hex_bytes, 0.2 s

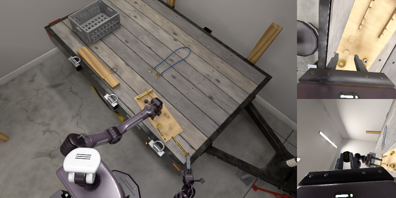R 297 1263 286, -2 -46 89, 13 88 46, 18. L 105 1430 639, 0 100 0, 64 0 77, 50. Base. Camera 2246, 3 88 48, 100 -4 0

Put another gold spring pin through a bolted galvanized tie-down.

80D7FD7E8808802803FEE7EB7FA7F97FC8078008C57555997FA
